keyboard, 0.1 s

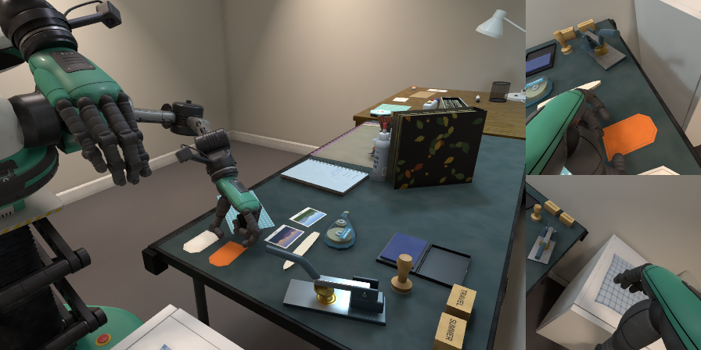R -195 152 414, 0 100 0, 80 0 -60, 96, tips 15 -12 123, 21 106 124, 4 106 125, -13 107 122, -28 104 102. L -78 417 608, -20 94 -28, -84 -2 55, 31, tips 15 -15 107, 16 -79 108, 6 -44 74, -10 -40 66, -22 -39 60. Camera 429, -1 40 92, 100 3 0

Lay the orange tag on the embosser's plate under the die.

-
